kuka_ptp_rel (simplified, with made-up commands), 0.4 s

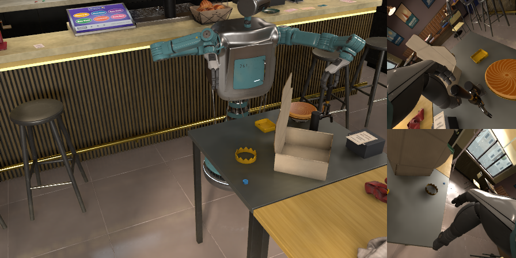R joints 114 79 -75 135 77 -95 67, 426 -330 270, 0 0 -100, 97 -26 0, 96, tips 15 -12 123, 21 106 124, 4 106 125. L joints 102 25 -67 45 106 -89 -58, 634 184 247, 0 0 -100, -17 99 0, 43, tips 11 -18 124, 24 -76 125, 6 -76 125. Torso joints 245. Base. Camera 2014 -949 997, -82 26 -50, 32 95 -3

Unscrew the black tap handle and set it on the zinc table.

R: PTP_REL {A1 0.01, A2 0.00, A3 0.01, A4 0.05, A5 0.01, A6 -0.03, A7 0.05}
L: PTP_REL {A1 0.15, A2 0.49, A3 -0.46, A4 0.30, A5 0.66, A6 0.08, A7 -0.52}
L: GRIP(44.2)
L: SET_thumb({thumb_x 1.6, thumb_y -0.2, thumb_z 1.0})
SET_base({forward -0.3, left 0.0, turn_left 0.02})
